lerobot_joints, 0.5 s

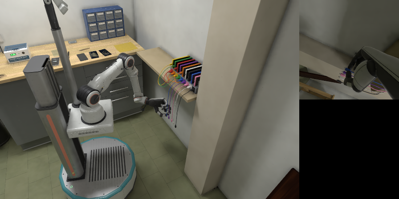R joints -40 66 103 -134 95 60, 618 105 622, 33 -92 -20, 94 33 4, 0, tips 24 51 155, 26 78 157, 9 61 105, -14 57 94, -30 55 84. Torso joints 392. Base. Camera 271 -1059 1728, 13 78 -61, 98 -18 -1
{"j1.pos": -40.0, "j2.pos": 66.0, "j3.pos": 103.3, "j4.pos": -133.9, "j5.pos": 94.7, "j6.pos": 60.3, "grip.pos": 0, "thumb_x.pos": 24.2, "thumb_y.pos": 51.2, "thumb_z.pos": 154.9, "index_x.pos": 26.0, "index_y.pos": 78.1, "index_z.pos": 157.5, "middle_x.pos": 8.9, "middle_y.pos": 61.3, "middle_z.pos": 105.2, "ring_x.pos": -14.2, "ring_y.pos": 56.8, "ring_z.pos": 93.6, "little_x.pos": -30.4, "little_y.pos": 55.3, "little_z.pos": 84.2, "t1.pos": 391.6, "forward.pos": 0.0, "left.pos": 0.0, "turn_left.pos": 0.0}

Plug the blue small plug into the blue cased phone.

{"j1.pos": -40.0, "j2.pos": 66.0, "j3.pos": 103.3, "j4.pos": -133.9, "j5.pos": 94.7, "j6.pos": 60.3, "grip.pos": 0, "thumb_x.pos": 27.4, "thumb_y.pos": 71.7, "thumb_z.pos": 144.0, "index_x.pos": 30.2, "index_y.pos": 58.6, "index_z.pos": 144.7, "middle_x.pos": 9.0, "middle_y.pos": 61.5, "middle_z.pos": 96.4, "ring_x.pos": -14.1, "ring_y.pos": 57.5, "ring_z.pos": 85.8, "little_x.pos": -29.0, "little_y.pos": 56.9, "little_z.pos": 78.4, "t1.pos": 391.6, "forward.pos": 0.0, "left.pos": 0.0, "turn_left.pos": 0.0}
